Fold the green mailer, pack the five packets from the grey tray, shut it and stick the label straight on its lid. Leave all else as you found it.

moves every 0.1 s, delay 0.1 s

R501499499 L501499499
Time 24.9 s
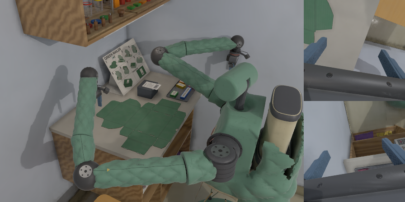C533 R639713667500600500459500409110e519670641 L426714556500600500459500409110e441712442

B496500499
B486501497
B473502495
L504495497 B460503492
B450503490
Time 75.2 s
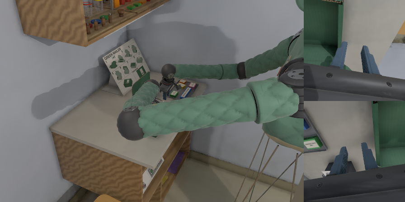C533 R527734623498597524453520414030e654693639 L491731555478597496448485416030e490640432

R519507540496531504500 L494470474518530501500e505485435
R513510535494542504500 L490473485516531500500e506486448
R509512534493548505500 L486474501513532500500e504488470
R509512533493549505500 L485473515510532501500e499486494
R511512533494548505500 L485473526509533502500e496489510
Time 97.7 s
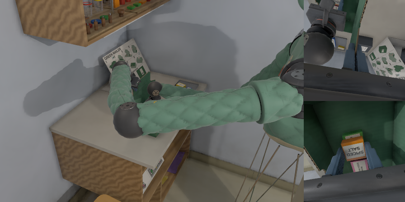C533 R508750583500600500411500546041e632721592 L481694580527581551411500546002e489631428

hold
hold
R502499502
hold
hold
hold
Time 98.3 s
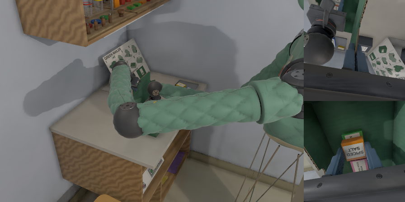C533 R508750583500600500411500546041e632721592 L481694580527581551411500546002e489631428

R501499500500500500512
hold
hold
hold
R501486501501500503500
R501460501505500510500
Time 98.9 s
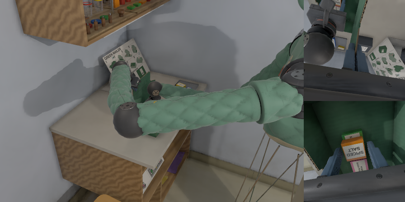C533 R508750583500600500411500546053e632721592 L481694580527581551411500546002e489631428

R506448509507500513500e508496516
R515459525505500510500e515494523
R523478543502500505500e522493528
R528492555e527493529
R532499560500500500500e530493529
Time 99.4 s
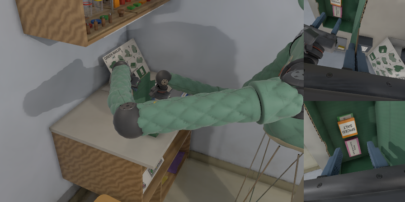C533 R513733592485599508413483546053e640720600 L481694580527581551411500546002e489631428

R533500561e531491528
R533500562e531489528
R532501561e529489526
R531502560501495500505e527486528
R529504561501485498500e526479533
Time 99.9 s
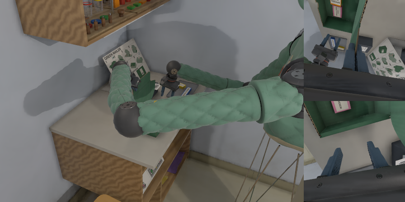C533 R529733624485599507413483546053e659716615 L481694580527582551411500546002e489631428

R527506561501474496500e522472538
R526508562501466495500e518467539
R526509563501462495500e515465538
R525509562501461495500
R525509562501460495500
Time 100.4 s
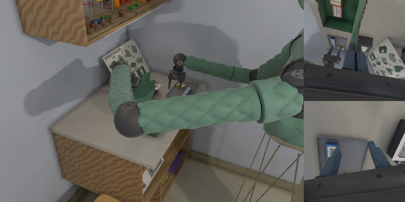C533 R543737656489599503401489501058e674702634 L481694581527582551411500546002e489631428

R524509561501460495500
R524509561501461495500
R525509562501461495500
R521507551501467495500
R512502527501481497500
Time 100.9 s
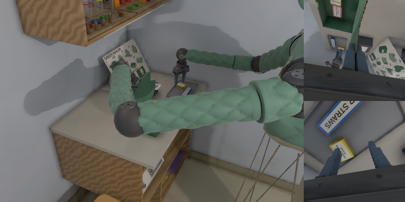C533 R556743688498600499423498436058e678686647 L481694581527582551411500546002e489631428

R503499506
hold
hold
hold
hold
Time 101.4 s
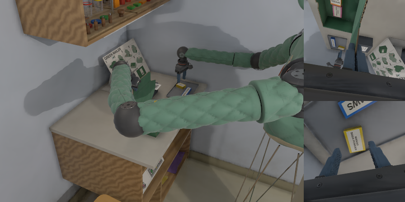C533 R559744696501600499435500424058e678683649 L481694581527582551411500546002e489631428

R500499497
R500498496
hold
hold
hold
R501509498
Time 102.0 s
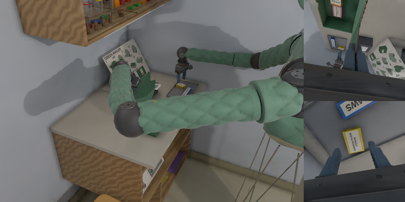C533 R559745695501600499435500424058e678683649 L481694581527582551411500546002e489631428

R502520497500501501500
R502525497
R501520498
R500511498
R500503498
